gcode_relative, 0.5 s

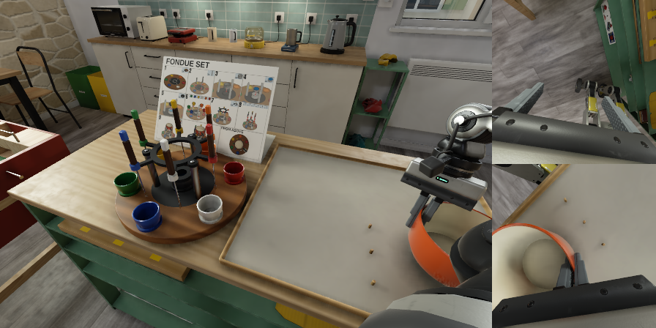R 164 -503 77, -8 29 -95, 99 12 -4, 4. L 330 329 232, 0 0 -100, 0 -100 0, 110. Base. Head -34 37. Camera 111 -50 455, 66 -45 -61, -56 -83 0

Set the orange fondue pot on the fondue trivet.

T1 G91 G1 X69.9 Y19.3 Z51.0 A0.2 B0.0 C-15.1 S0.0
